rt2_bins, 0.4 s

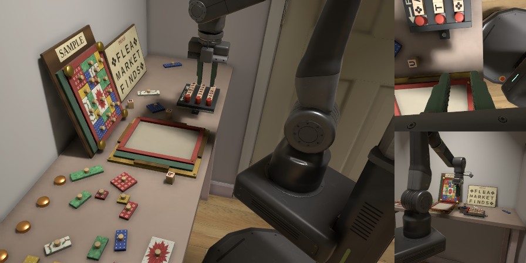R 381 60 144, 0 0 -100, -80 -59 0, 27. Camera -216 677 575, 57 -58 -58, -67 -74 7

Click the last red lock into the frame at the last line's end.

0 123 136 132 128 128 128 193
